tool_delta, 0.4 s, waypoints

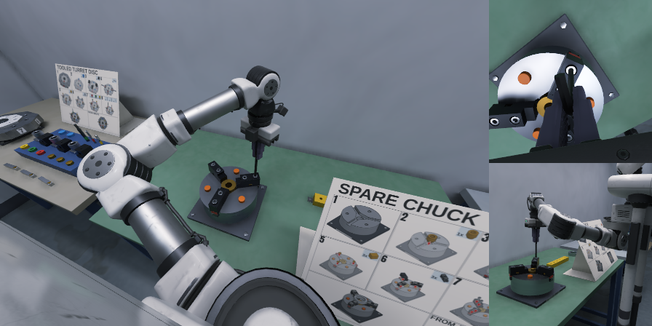R 43 358 412, 0 100 0, 73 0 -68, 8. Base. Camera 614, 0 70 72, 100 0 0

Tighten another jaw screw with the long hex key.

R500498490501501453492 B500500500
